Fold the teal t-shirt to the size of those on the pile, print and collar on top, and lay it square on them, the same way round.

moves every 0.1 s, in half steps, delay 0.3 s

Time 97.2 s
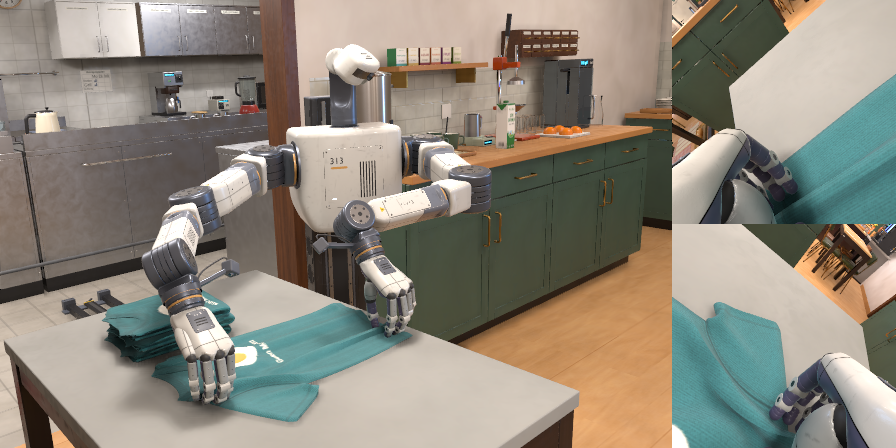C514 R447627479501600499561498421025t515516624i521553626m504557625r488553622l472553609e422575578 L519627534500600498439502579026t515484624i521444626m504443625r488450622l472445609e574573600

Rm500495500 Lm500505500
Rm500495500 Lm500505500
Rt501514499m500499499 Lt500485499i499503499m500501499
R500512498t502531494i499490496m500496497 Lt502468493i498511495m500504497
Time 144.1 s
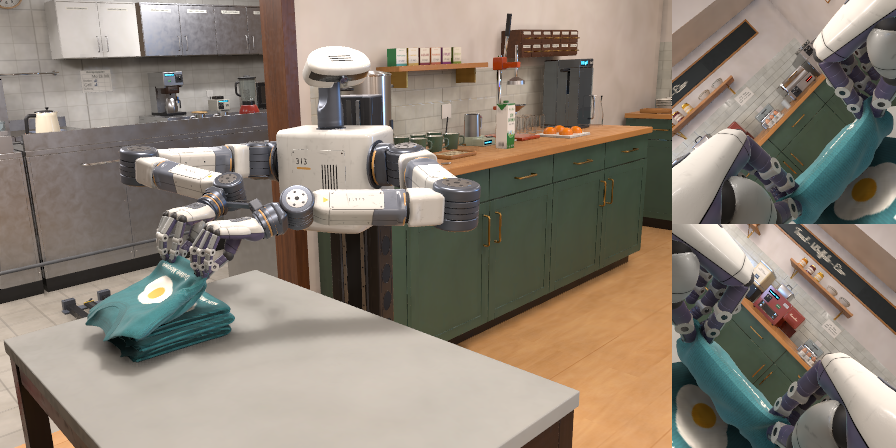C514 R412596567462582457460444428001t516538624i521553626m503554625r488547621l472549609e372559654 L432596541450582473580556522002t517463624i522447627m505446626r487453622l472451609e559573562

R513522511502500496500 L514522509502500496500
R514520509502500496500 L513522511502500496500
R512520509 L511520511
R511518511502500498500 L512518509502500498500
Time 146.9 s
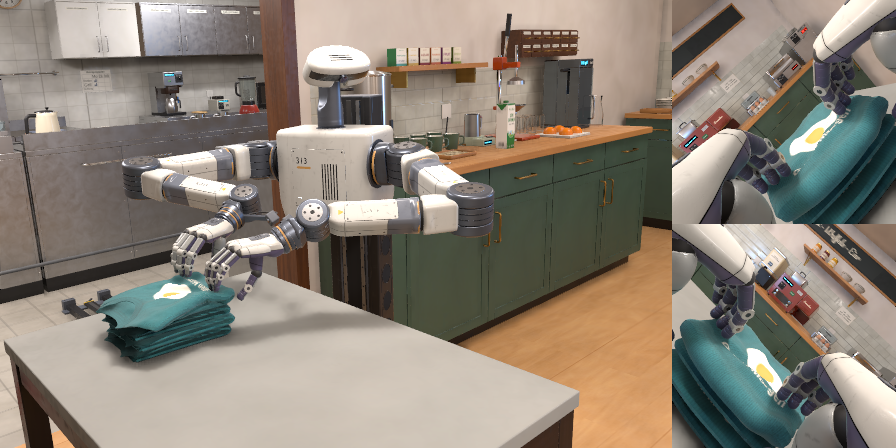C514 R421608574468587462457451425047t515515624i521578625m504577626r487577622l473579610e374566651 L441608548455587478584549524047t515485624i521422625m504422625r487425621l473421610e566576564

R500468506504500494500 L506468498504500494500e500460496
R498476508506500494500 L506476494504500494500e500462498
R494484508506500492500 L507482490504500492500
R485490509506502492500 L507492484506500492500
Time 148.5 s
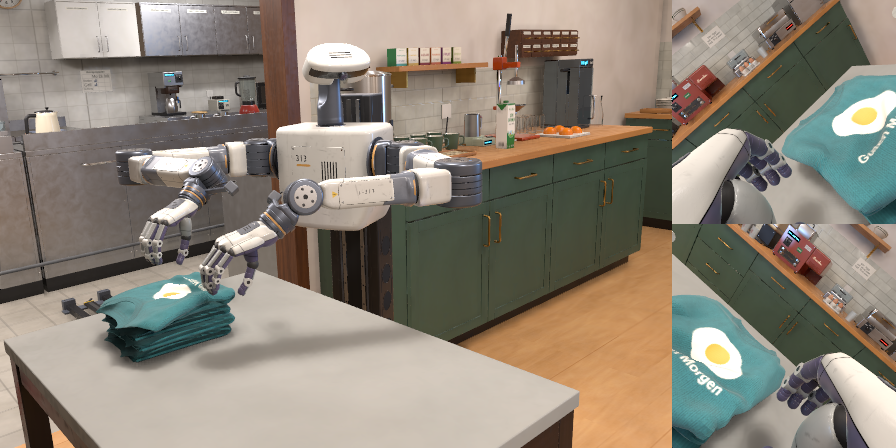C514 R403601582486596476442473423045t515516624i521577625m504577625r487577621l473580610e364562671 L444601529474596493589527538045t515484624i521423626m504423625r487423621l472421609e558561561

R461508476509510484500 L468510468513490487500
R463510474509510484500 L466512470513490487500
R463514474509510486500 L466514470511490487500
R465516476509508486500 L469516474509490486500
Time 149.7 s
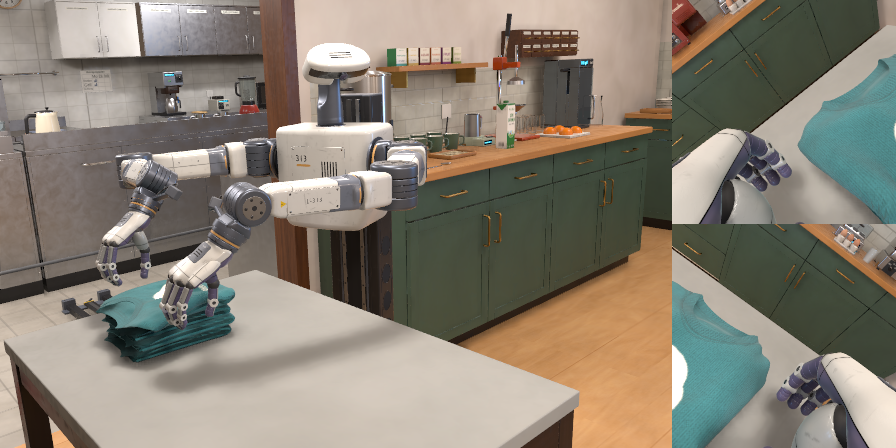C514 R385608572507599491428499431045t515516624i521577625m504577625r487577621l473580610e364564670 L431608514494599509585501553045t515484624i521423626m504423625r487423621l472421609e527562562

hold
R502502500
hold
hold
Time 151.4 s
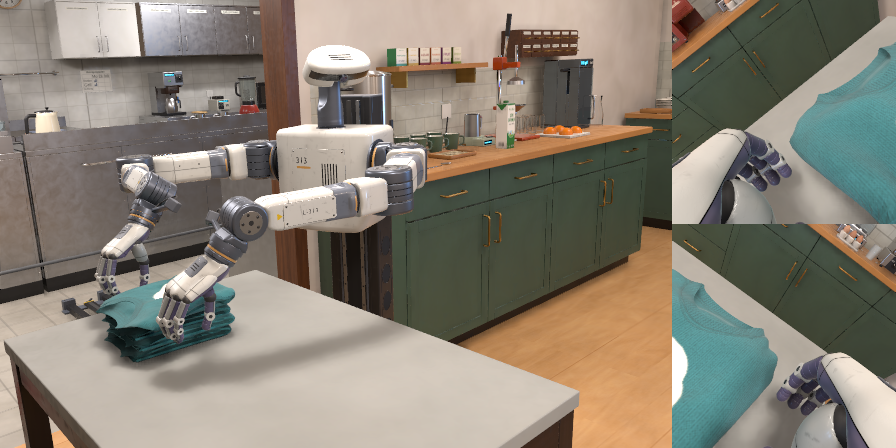C514 R385613571507599491428499431045t515516624i521577625m504577625r487577621l473580610e365566669 L429613514493599508585501553045t515484624i521423626m504423625r487423621l472421609e525564562

R507500490500500502500 L493498510
R509500490 L491498510
R509498490 L491498510
R507498490 L491498512
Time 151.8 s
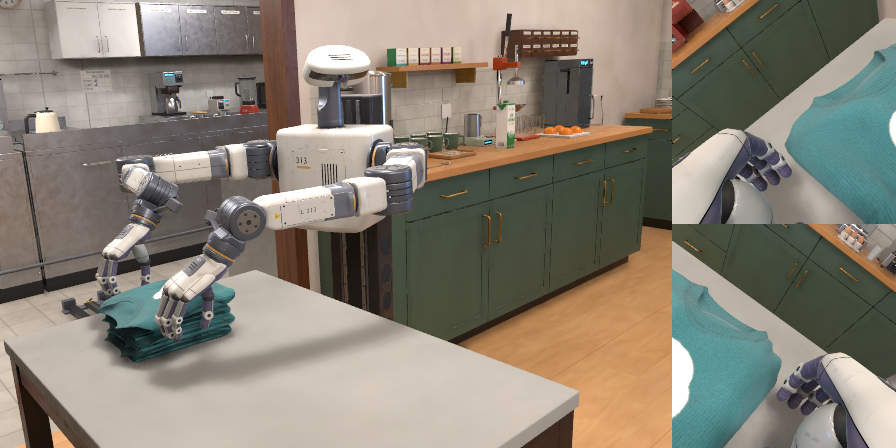C514 R386613569507599492428499430045t515516624i521577625m504577625r487577621l473580610e365566667 L428614516494599508585501553045t515484624i521423626m504423625r487423621l472421609e525564562

R507498490 L491498512
R509498490 L491496512
R509498490 L491496510
R509496490 L493496510
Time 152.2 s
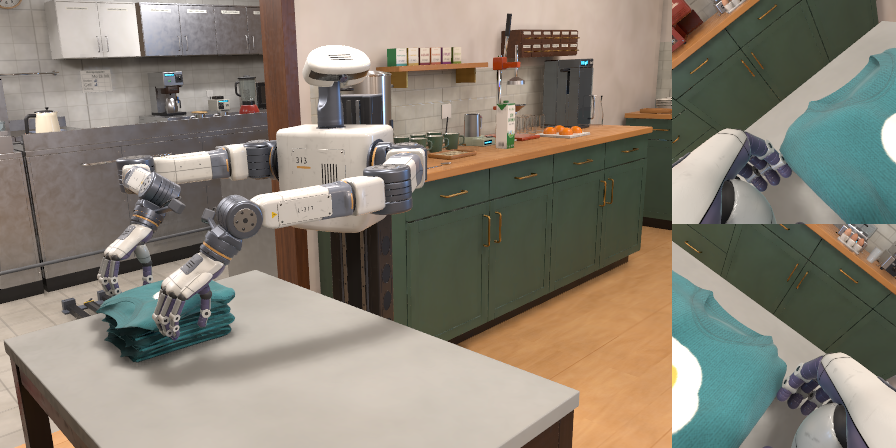C514 R387613568506599491428498430045t515516624i521577625m504577625r487577621l473580610e366566665 L427613517494599508585501553045t515484624i521423626m504423625r487423621l472421609e524563562

R507498490 L493498510
R507498488 L493498510
R507500488 L491498510
R509500488 L491500510
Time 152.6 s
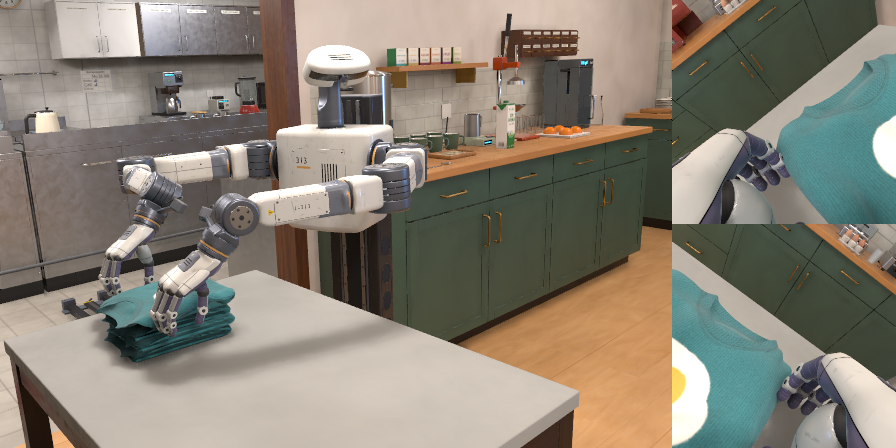C514 R389613566506599492428498430045t515516624i521577625m504577625r487577621l473580610e367566663 L425613519494599508585501553045t515484624i521423626m504423625r487423621l472421609e524563563

R509500490 L491500510
R509500490i501500501e505494490 L491500510
R509500490e505490490 L493500510
R500500500e500500500 L500500500
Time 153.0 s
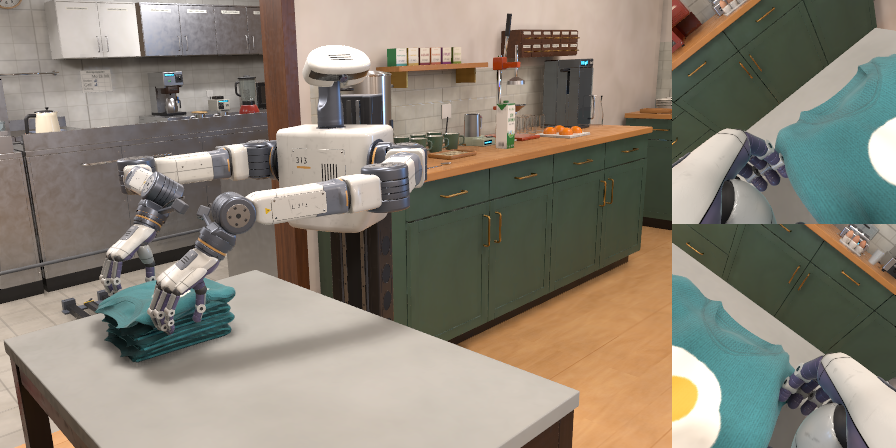C514 R390613564506599492428498431045t515516624i521577625m504577625r487577621l473580610e368566661 L423612521494599508585501553045t515484624i521423626m504423625r487423621l472421609e523563563

hold
hold
Ri501501500
Li501499499
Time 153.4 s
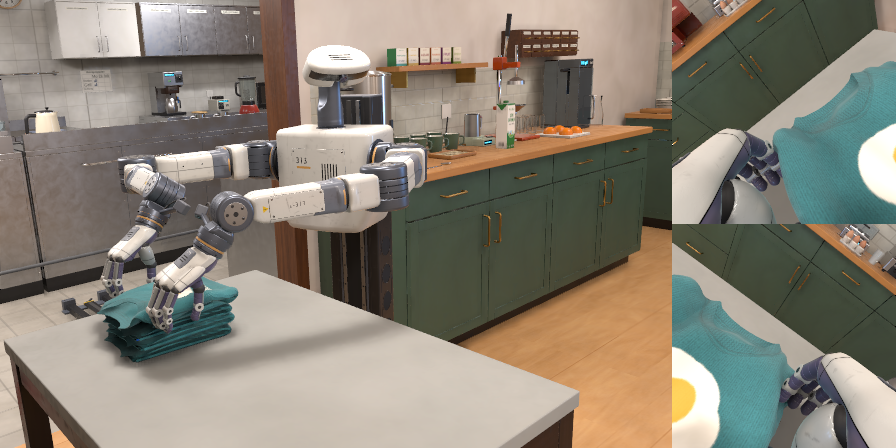C514 R391613563505600492428498431045t515516624i520576626m504577625r487577621l473580610e369565659 L423612522493599508585501553045t515484624i520424626m504423625r487423621l472421609e523562563

hold
R500500500 Li501499500
R502498500 L500500502
R502498498i500501499
R502496496 L498498504500500502500i501499500
R504496494 L496496506
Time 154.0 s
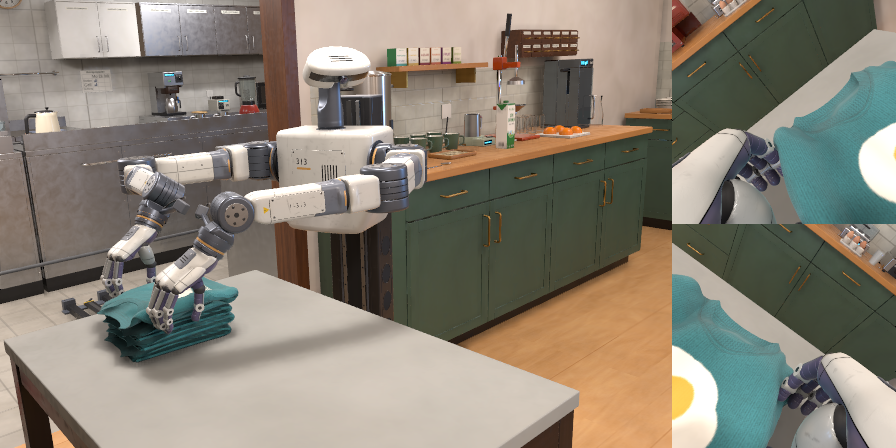C514 R391612563506599491428498431046t515516624i522577626m504577625r487577621l473580610e369566660 L423612522493599508585501553045t515484624i521424625m504423625r487423621l472421609e523563563

R504496494 L493496510
R506496494 L494496508i499500500
R506498494i500500501 L494498508
R506498492 L494498508
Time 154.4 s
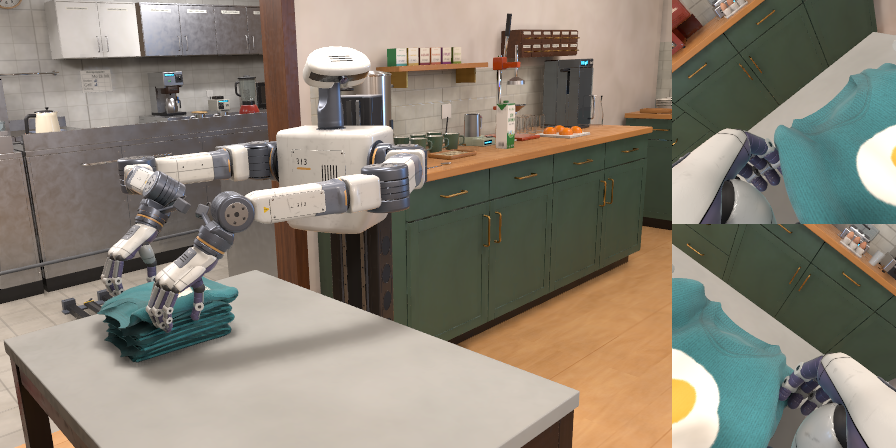C514 R391612563506599491428498431046t515516624i521577625m504577625r487577621l473580610e369566659 L422612523493599508585502553045t515484624i522423625m504423625r487423621l472421609e523563563

R506500492500500498500i499499501 L494500508
R506500492 L494500508
R506502492 L494500508
R506502492i501500500 L494500508
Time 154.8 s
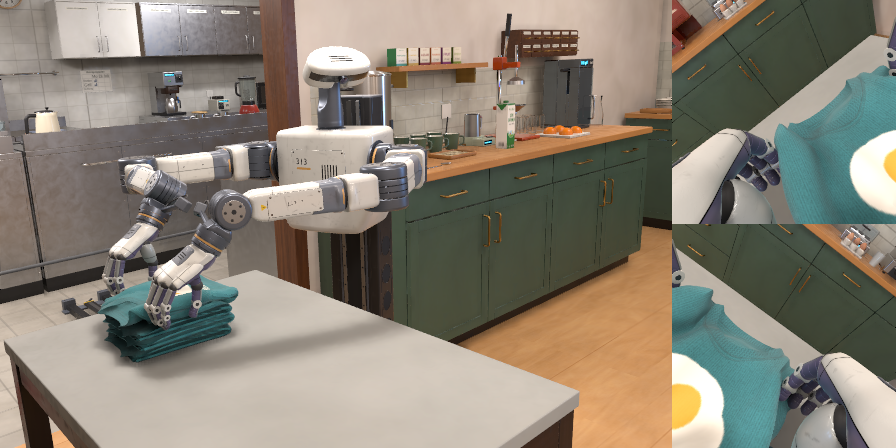C514 R392611561506599491428498431046t515516624i521577626m504577625r487577621l473580610e369565658 L421611524493599508585502553045t515484624i521423625m504423625r487423621l472421609e522562563

R500500500 L500500500
R498502502i501500499
hold
Ri501500500
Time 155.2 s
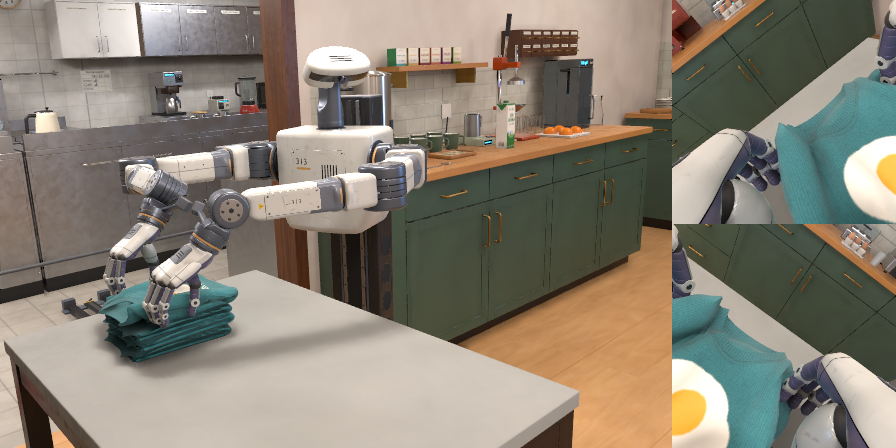C514 R393611560506599491428499431045t515516624i520577626m504577625r487577621l473580610e370565657 L420611526493599508585502553045t515484624i521423625m504423625r487423621l472421609e522562563

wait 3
R500498500 L502500496
R498494500 L504500492
R498490502500498502500 L509500490
R496488504 L509500488498500498500
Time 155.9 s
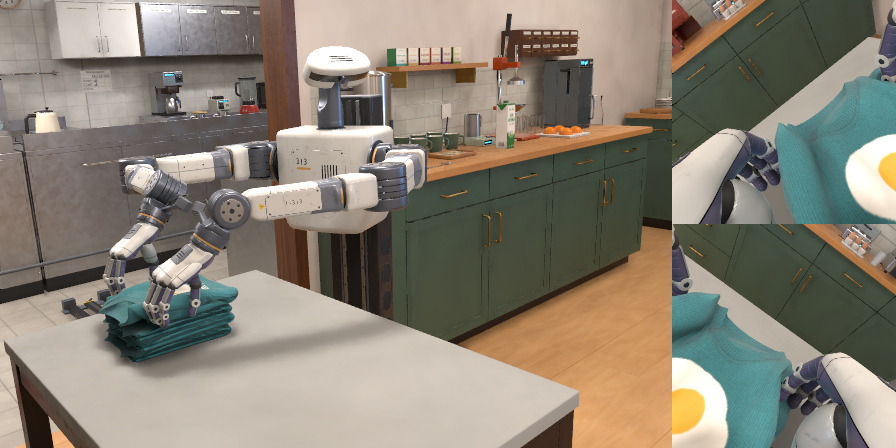C514 R393611561506599491428499431045t515516624i522577625m504577625r487577621l473580610e370566657 L420611525493599508585502553045t515484624i521423625m504423625r487423621l472421609e522562563

R494488508i499500500 L511498487
R491490512 L511498485
R489492513 L511498485
R489492515 L511498485
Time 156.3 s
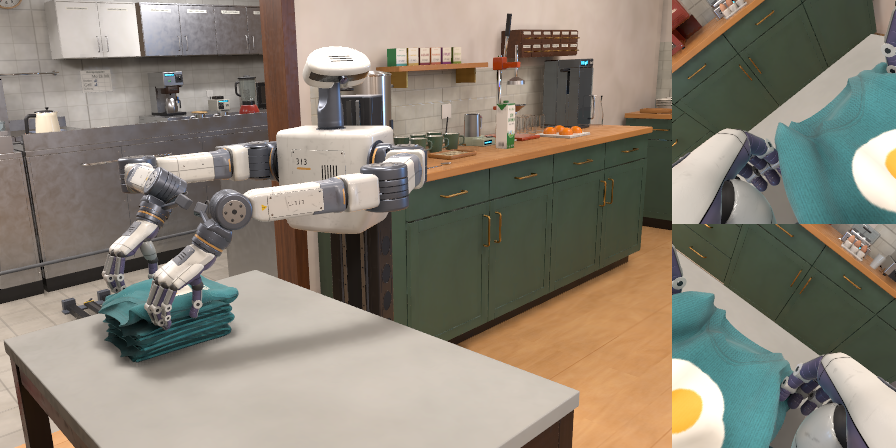C514 R392609561506599491429498430045t515516624i522577626m504577625r487577621l473580610e370565658 L422611523493599508585502553045t515484624i521423625m504423625r487423621l472421609e523562563

R487494515 L513496485
R487494517 L515496485
R487494517 L513496485
R489494515 L513494485
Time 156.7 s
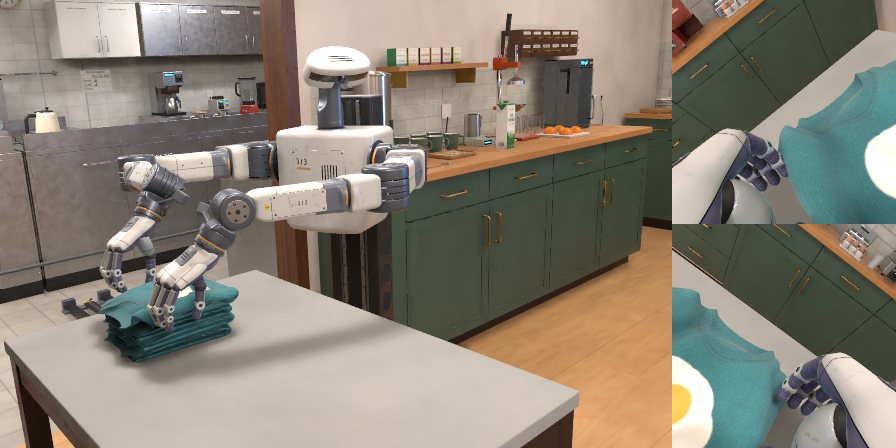C514 R390608564506599491429498430045t515516624i521577625m504577625r487577621l473580610e368564660 L424611521493600507585502553045t515484624i521423625m504423625r487423621l472421609e523563563

R487494515 L513492485
R489496515 L513492485
R489496517 L511492487
R489496515 L511492487
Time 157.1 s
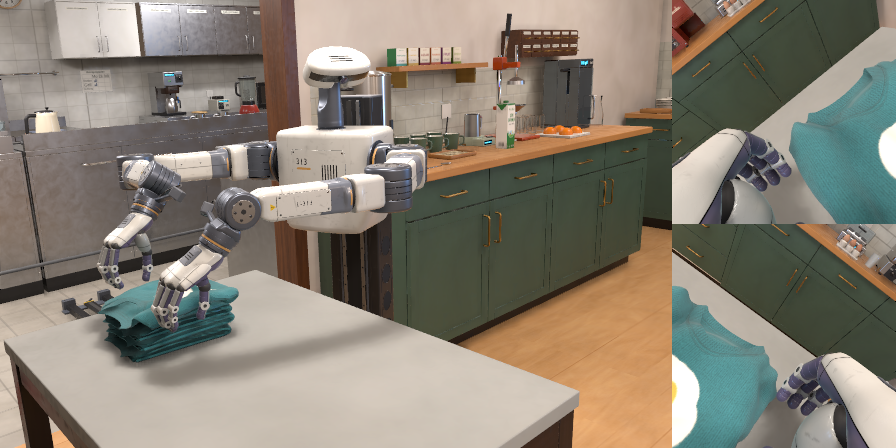C514 R388607567506599491429498430045t515516624i521577625m504577625r487577621l473580610e367564664 L427610518494600507585502553045t515484624i521423625m504423625r487423621l472421609e524563562

R489498513 L511492489
R491498514 L511492489
R493498512 L509492490
R493498510 L508492492
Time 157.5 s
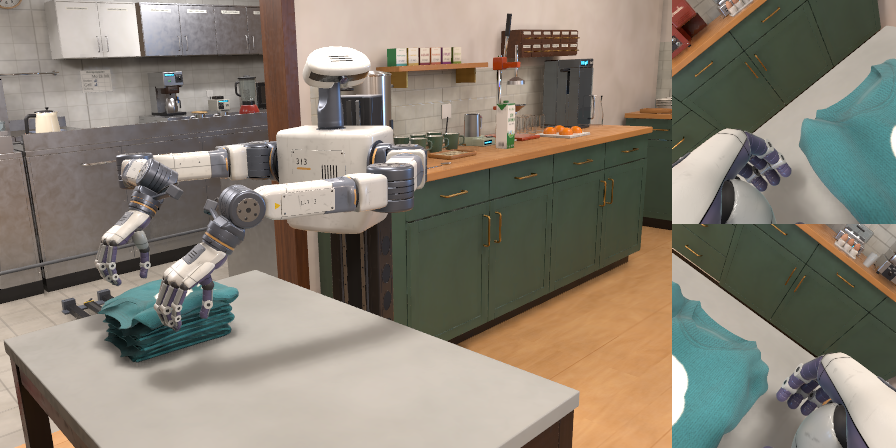C514 R386606570506599491429498430045t515516624i521577625m504577625r487577621l473580610e365564667 L429608515493600507585502553045t515484624i521423625m504423625r487423621l472421609e525563562

R496500506 L504496494
hold
hold
hold
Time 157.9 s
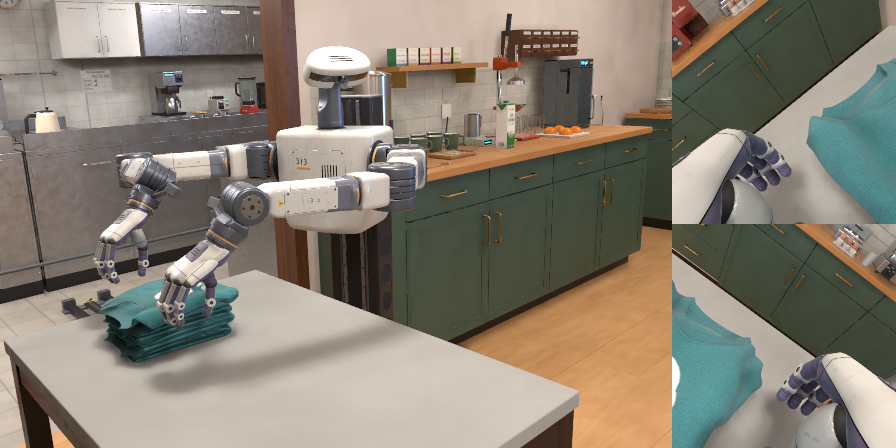C514 R384605572506599491429498430045t515516624i521577625m504577625r487577621l473580610e364564669 L430607513494600507585502553045t515484624i521423625m504423625r487423621l472421609e526562562

hold
R498502498498506498500t500505500i500495500m500495500r500495500l500497500 L498500500504496502500t500495500i500504500m500504500r500505500l500505500
R494508498496510494500 L496502498506492502500
R492512496496514492500t500501500i500499500m499500500l500495500 L494504496508488502500i500504500m500504500
R490516495494514492500t500509498i500496499m500498499 L492506496508486502500t500492499i500503500m500501500
R492518496494514492500t500502500i500499500m500499500e500506500 L492506496510486505500t500499500i500501500m500501500
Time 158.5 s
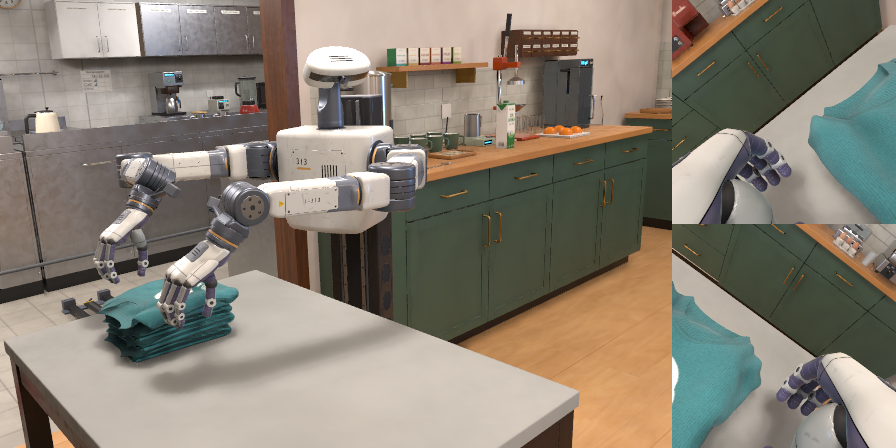C514 R384606572506599491428498431043t515517624i521575625m504576625r487576622l473579610e364564670 L430607513493599508584502554043t515482624i521424625m504424625r487424621l472422609e526562562

R492522496494512494500t500505500i500496500m500498500e500504500 L490508495508488504500t500493499i500504500m500502500
R492524496496512494500t500497501i500501501m500501501 L490508499508490504500t500503500i500500501m500500501
R492526494496510496500i500501500m500499500 L488510501506492502500i500499500
R494526494m500499500 L488510501504492502500t500504501m500499500
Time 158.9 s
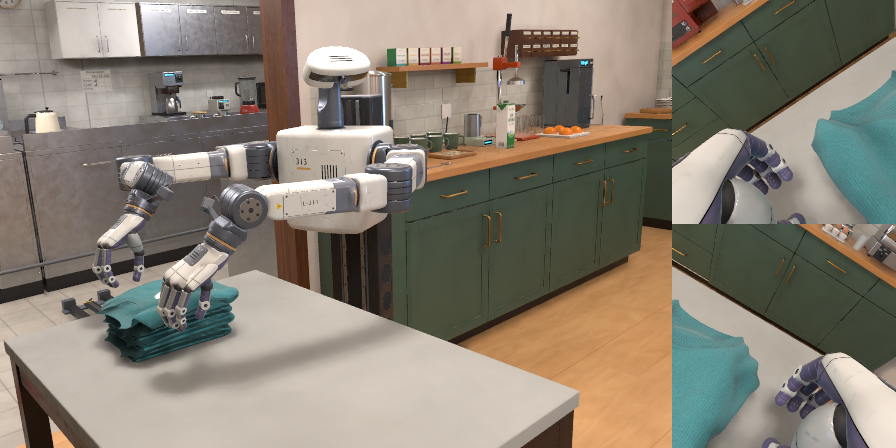C514 R383608571510599487422500437032t515525623i521571625m504572625r487572621l473574610e364566670 L429608513490599513580500561032t515475624i521428625m504428625r487428621l472426609e524563562

R496528494498502498500m500499500 L488510503
R501526490 L488510505502498500500e492498506
R505526486 L488510507
R509524484 L487508509
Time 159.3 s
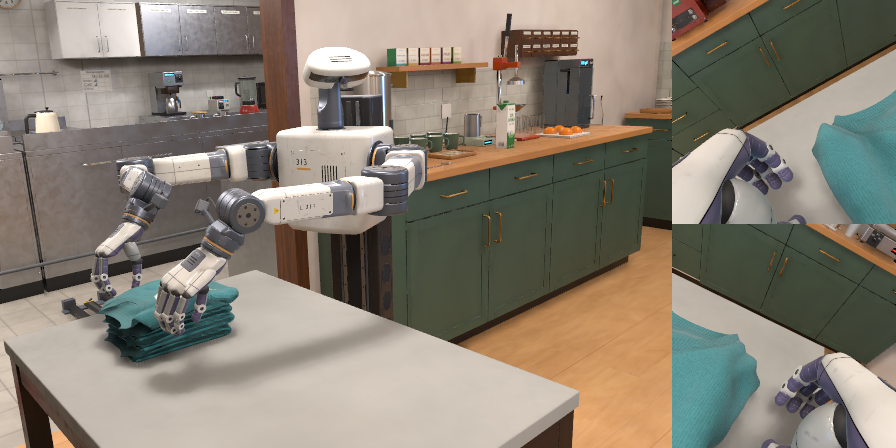C514 R382613570512598484418501443034t515522624i521571625m504572625r487572621l473574610e364568670 L427609513487598516576499565035t515478624i521428625m504428626r487428621l472426609e522564563

R509522486 L489508509
R507512490 L492506508
R506504492 L494502506
R504500494 L496500504
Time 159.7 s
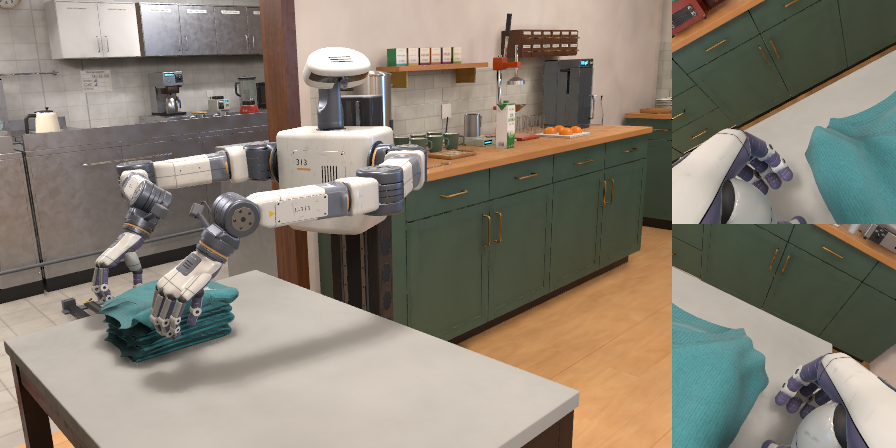C514 R382618568513598484418501442035t515522624i521572625m504572625r487572621l473574610e365570668 L424611514487598517575499566035t515478624i521428625m504428625r487428621l472426609e520564563

R506498492 L498500504
R504498492 L498500504
R506496492 L498500504
R504496494 L496500506
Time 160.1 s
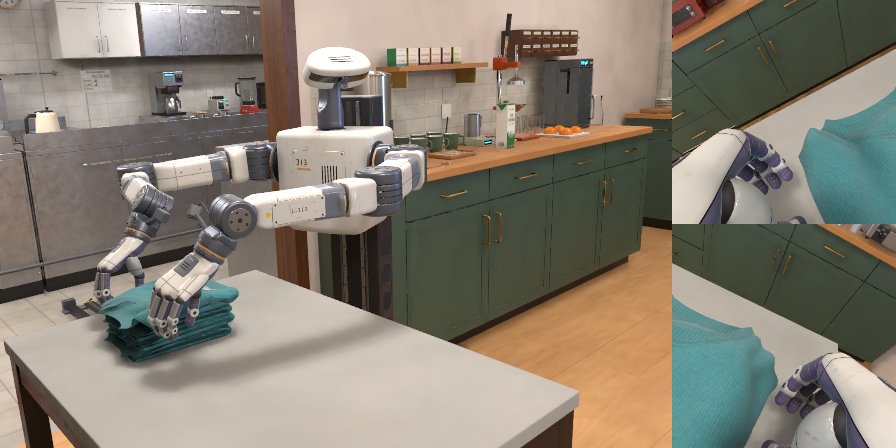C514 R383619566513598484418501443035t515522624i521572625m504572625r487572621l473574610e366571666 L423612515487598517575499566035t515478624i521428625m504428625r487428621l472426609e520564564

R504496494 L496500506
R504494494 L496500506
R506492492 L496500506
R506490492 L496498506
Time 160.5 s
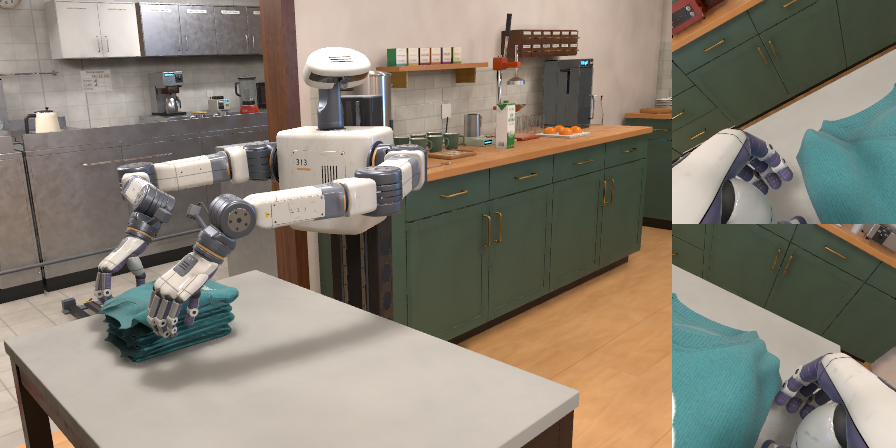C514 R384619565513598484418501443035t515522624i521572625m504572625r487572621l473574610e367571665 L423612516487598517575499566035t515478624i521428625m504428625r487428621l472426609e520564564

R504490492 L496498506
R504488494 L496498506
R504488494 L494498508
R504488496 L494498508
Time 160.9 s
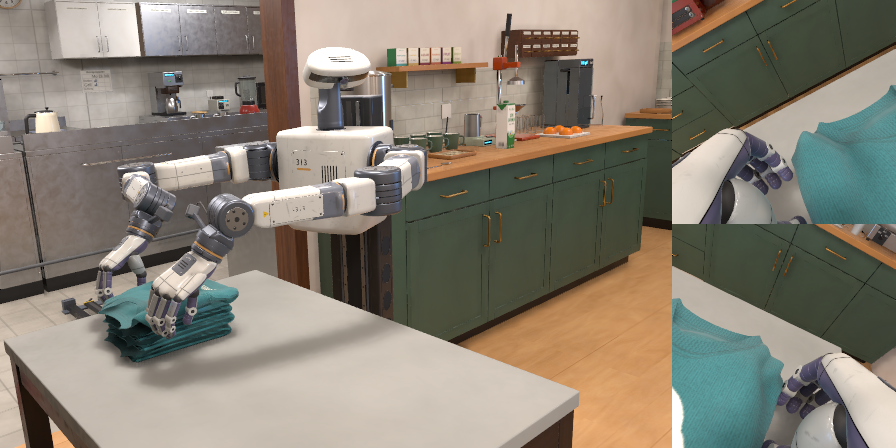C514 R386618563513598484418501443035t515522624i521572625m504572625r487572621l473574610e367571663 L422612517487598517575499566035t515478624i521428625m504428625r487428621l472426609e519564564

R502488496 L494498508
R502488496 L496498506
R504488496 L496498506
R504488494 L496498506
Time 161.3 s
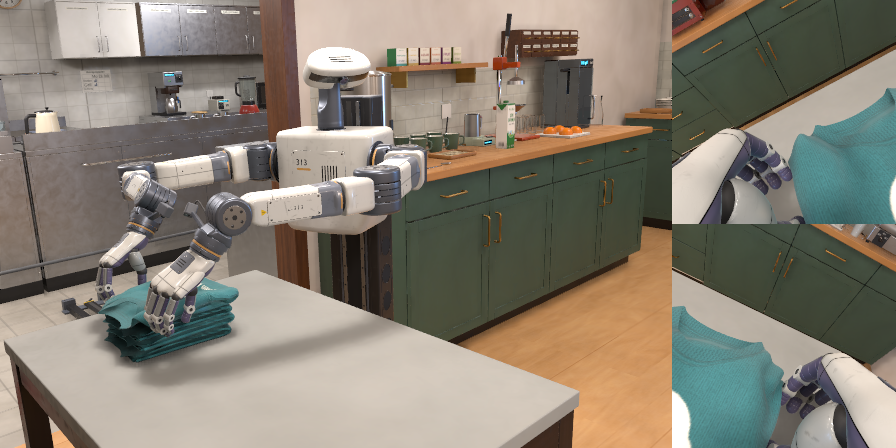C514 R386615562513598484418501443035t515522624i521572625m504572625r487572621l473574610e368570662 L421611518487598517575499566035t515478624i521428625m504428625r487428621l472426609e519564564

R506488494 L494500508
R504490492 L494500508
R506490492 L496500508
R507492490 L496498506
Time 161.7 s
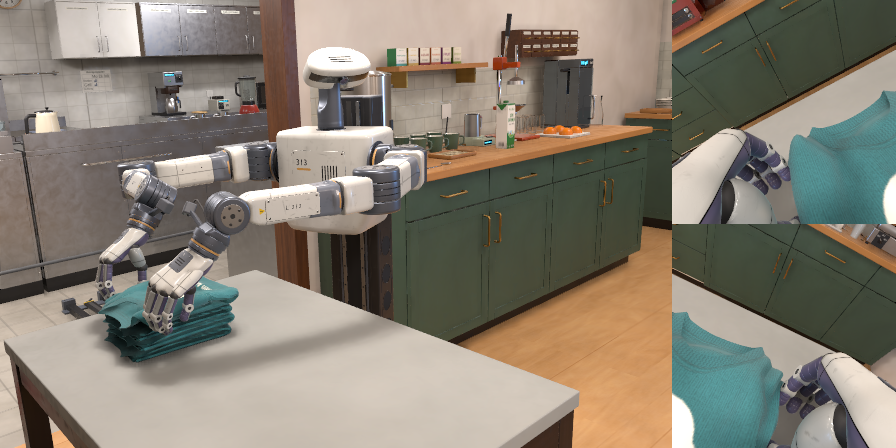C514 R387613561513598484418501443035t515522624i521572625m504572625r487572621l473574610e368569661 L420611519487598517575499566035t515478624i521428625m504428625r487428621l472426609e519564564

R507494490 L496498504
R507496490 L496500506
R506498492 L496500506
R506498492e505490490 L496500506
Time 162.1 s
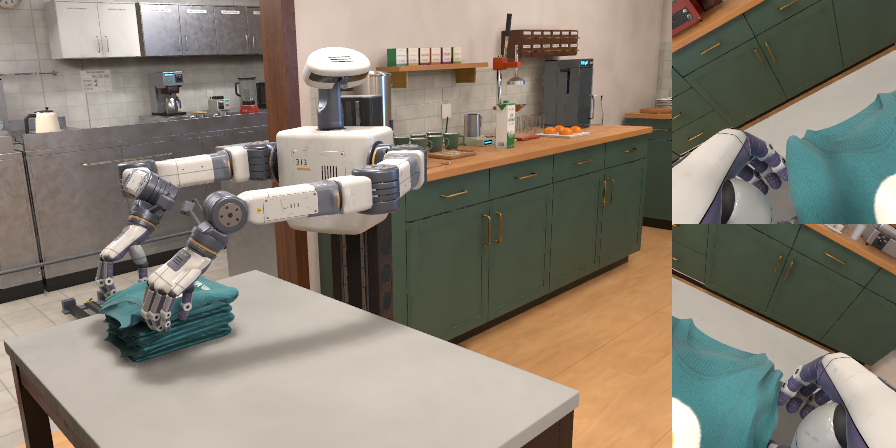C514 R388611560513598484418501443035t515522624i521572625m504572625r487572621l473574610e369568659 L419611521487598517575499566035t515478624i521428625m504428625r487428621l472426609e518563564

R506500492 L496500506
R506498492 L496500506
R506500492 L496500506
R506500492
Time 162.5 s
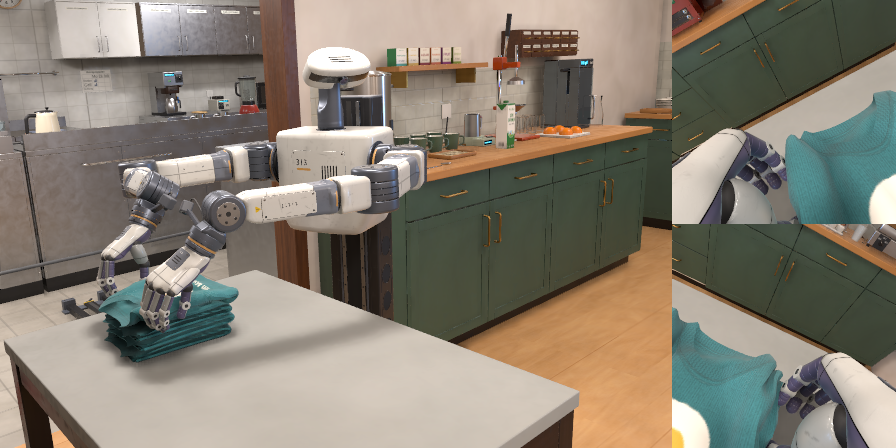C514 R389611558513598484418501443035t515522624i521572625m504572625r487572621l473574610e370568658 L418611522487598517575499566035t515478624i521428625m504428625r487428621l472426609e518563564

R506500492 L498500504
R504500492 L498500504
R504500494 L498500504
R502500496
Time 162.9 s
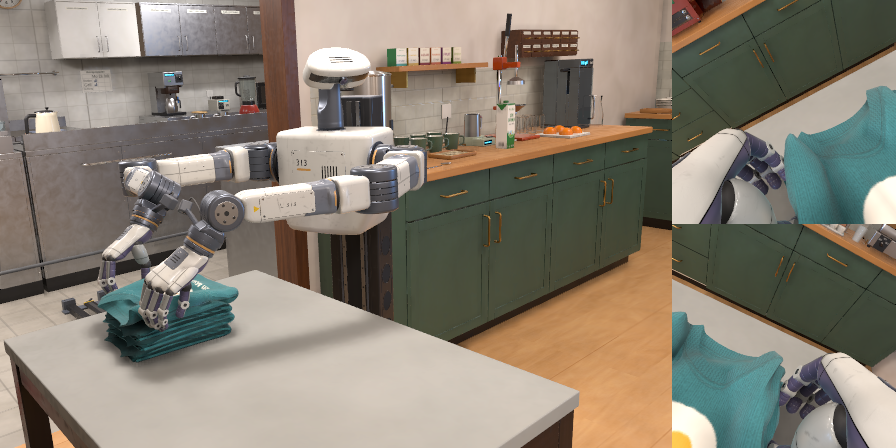C514 R390611557513598484418501443035t515522624i521572625m504572625r487572621l473574610e371567656 L417611523487598517575499566035t515478624i521428625m504428625r487428621l472426609e518563564

hold
hold
hold
hold
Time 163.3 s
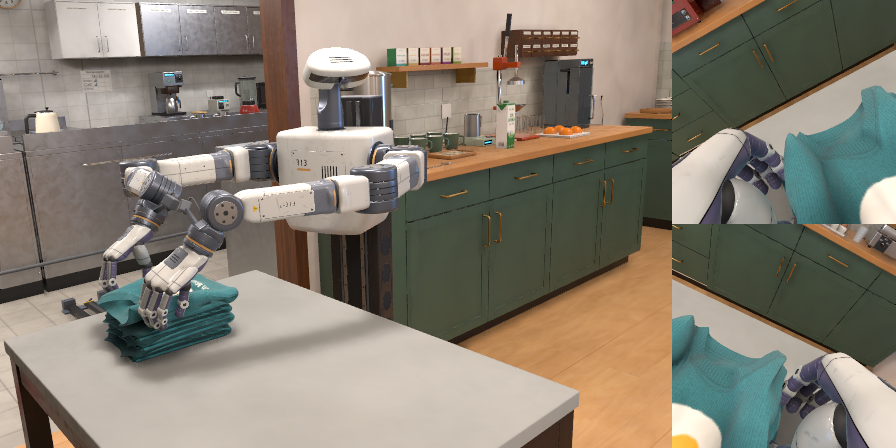C514 R391610556513598484418501443035t515522624i521572625m504572625r487572621l473574610e371567655 L417611523487598517575499566035t515478624i521428625m504428625r487428621l472426609e517563564

R502500498 L498500500
R502500496
R504500494 L498500502
R504500492
R506498492
R506498492
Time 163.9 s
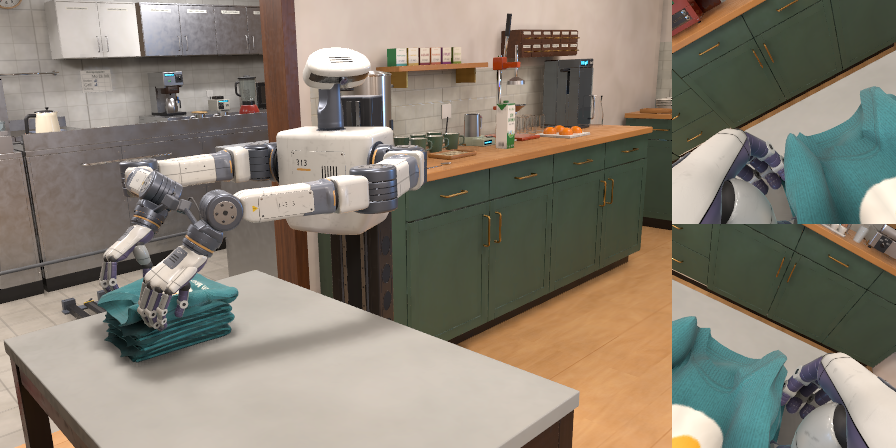C514 R391610555513598484418501443035t515522624i521572625m504572625r487572621l473574610e372567654 L417611523487598517575499566035t515478624i521428625m504428625r487428621l472426609e517563564

R504498494 L500500502
R504498494
R500496498 L502500498
R498494504 L504498494
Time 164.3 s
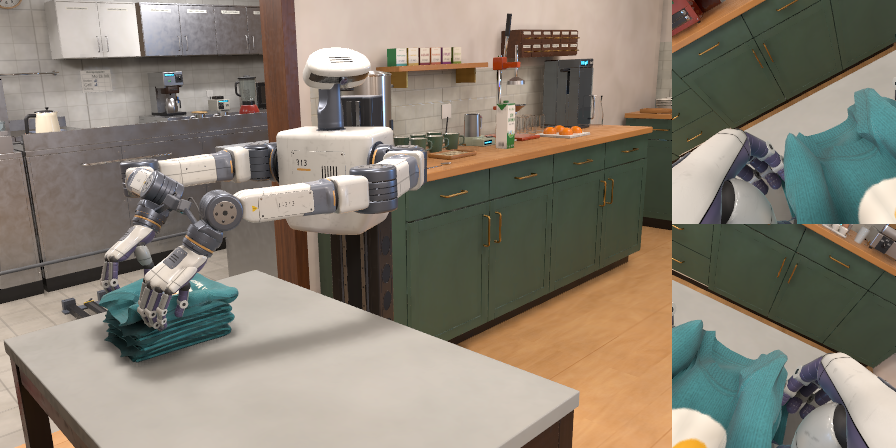C514 R393610554513598484418501442035t515522624i521572625m504572625r487572621l473574610e372567653 L416611524487598517575499566035t515478624i521428625m504428625r487428621l472426609e517563564

R494494508 L507498490
R493494510 L507496490
R491494510 L509496488
R491494512 L511496487e504492498
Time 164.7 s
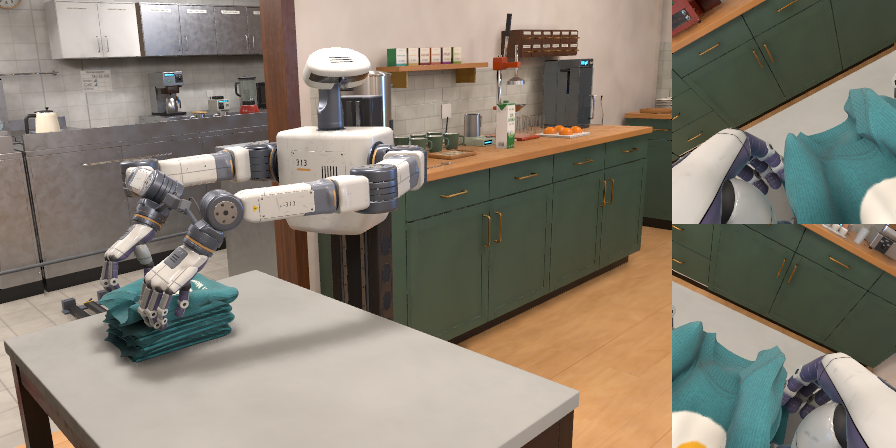C514 R393609554513598484418501443035t515522624i521572625m504572625r487572621l473574610e373567653 L417610523487598517575499566035t515478624i521428625m504428625r487428621l472426609e517563564

R491496514 L511498485
R489498515 L513498485
R487500515 L513498485
R487498515 L513496485
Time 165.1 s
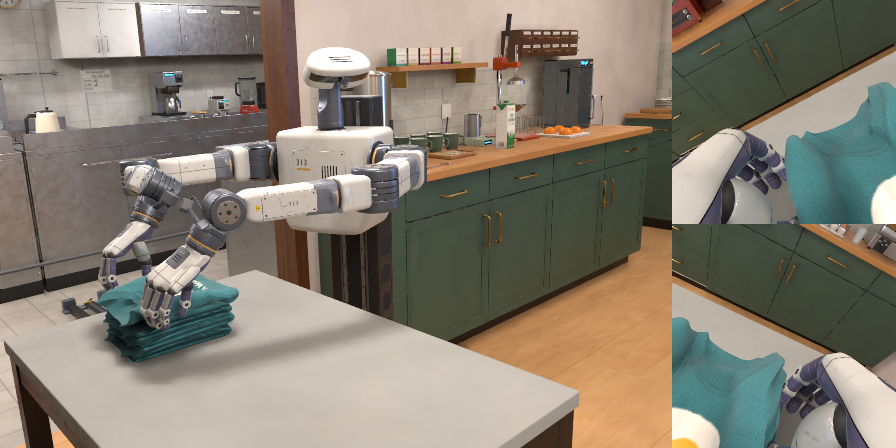C514 R391608556513598484418501443035t515522624i521572625m504572625r487572621l473574610e372566655 L419610521487598517575499566035t515478624i521428625m504428625r487428621l472426609e518563564

R489496515 L511494485
R487496517 L511494485
R487494517 L511492485
R489494515 L513492485
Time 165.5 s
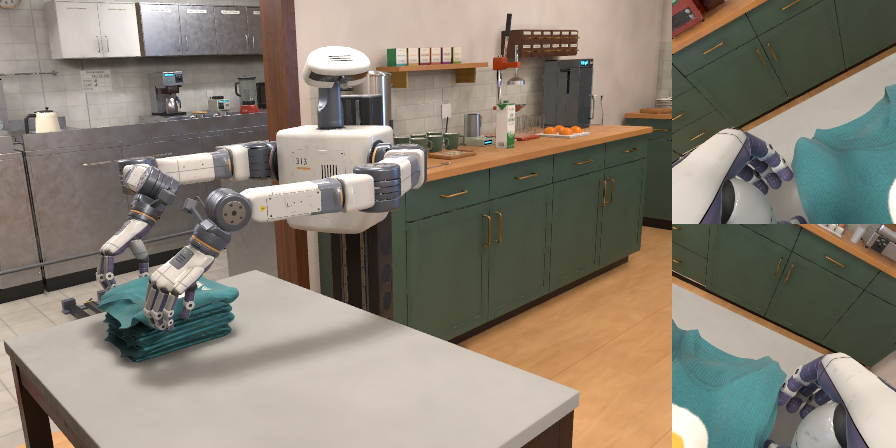C514 R389608559513598484418501443035t515522624i521572625m504572625r487572621l473574610e370566658 L421609518487598517575499566035t515478624i521428625m504428625r487428621l472426609e519563564

R489492515 L513492487
R489492515 L515490487
R489490517 L513490487
R489492517 L513488487
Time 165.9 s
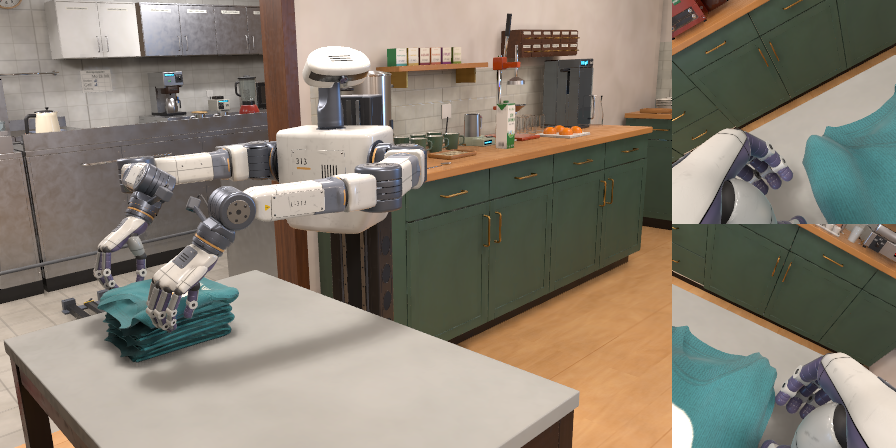C514 R387607562513598484418501443035t515522624i521572625m504572625r487572621l473574610e368566661 L423608515487598517575499566035t515478624i521428625m504428625r487428621l472426609e520563564

R491490516 L511488487
R491490514 L511488489
R493490514 L511490489
R493490514 L513490491
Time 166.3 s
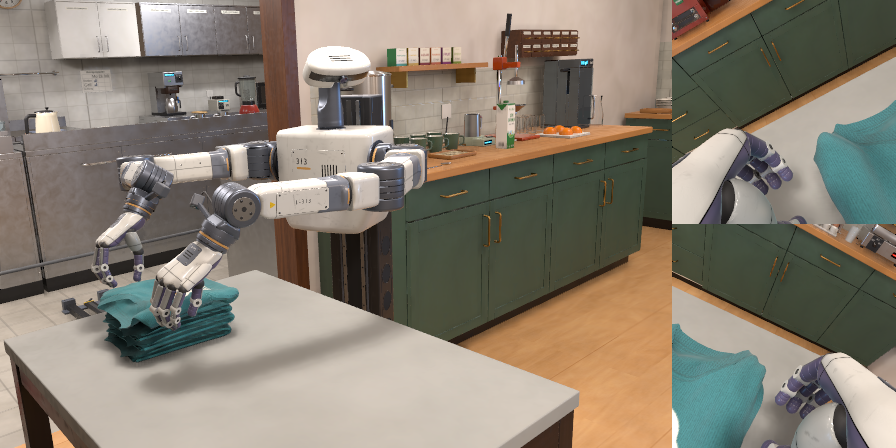C514 R385605565513598484418501443035t515522624i521572625m504572625r487572621l473574610e367565664 L426606513487598517575499566035t515478624i521428625m504428625r487428621l472426609e521562563

R495490512 L511490491
R493490510 L508490492
R493492510 L506490494
R496494508 L506492494
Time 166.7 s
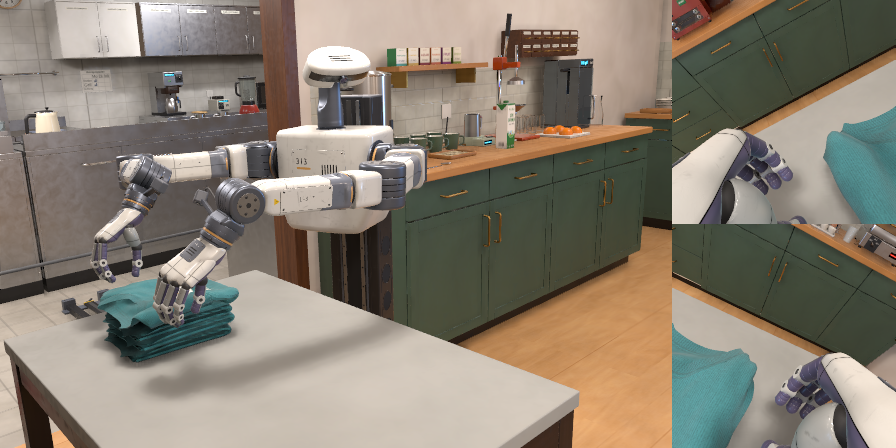C514 R383603568513598484418501443035t515522624i521572625m504572625r487572621l473574610e365565667 L428604511487598517575499566035t515478624i521428625m504428625r487428621l472426609e521561563

R498496506 L504494496
hold
hold
hold
